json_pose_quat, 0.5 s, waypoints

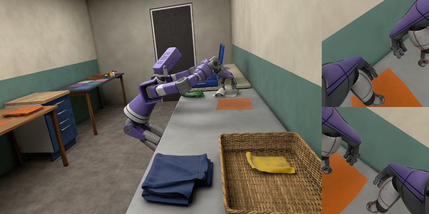R 678 -121 192, 3 8 -100, 99 14 4, 49, tips 15 15 124, 21 79 125, 4 79 125, -13 79 121. L 680 2 193, 3 -7 -100, -98 18 -4, 50, tips 15 -15 125, 21 -79 126, 4 -80 126, -13 -80 121. Base. Camera 576 -1908 608, -23 93 -28, 97 21 -12
{"right": {"position": [0.678, -0.121, 0.192], "rotation": [0.015, -0.656, -0.754, -0.040], "gripper": 0.049, "thumb": [0.015, 0.015, 0.124], "index": [0.021, 0.079, 0.125], "middle": [0.004, 0.079, 0.125], "ring": [-0.013, 0.079, 0.121]}, "left": {"position": [0.680, 0.002, 0.193], "rotation": [0.013, 0.638, -0.769, 0.037], "gripper": 0.050, "thumb": [0.015, -0.015, 0.125], "index": [0.021, -0.079, 0.126], "middle": [0.004, -0.080, 0.126], "ring": [-0.013, -0.080, 0.121]}, "base": [0.000, 0.000, 0.000]}

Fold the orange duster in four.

{"right": {"position": [0.679, -0.122, 0.192], "thumb": [0.015, 0.016, 0.124], "index": [0.021, 0.078, 0.125]}, "left": {"position": [0.680, 0.001, 0.193], "thumb": [0.015, -0.014, 0.125], "ring": [-0.013, -0.079, 0.121]}, "base": [-0.002, 0.040, 0.000]}
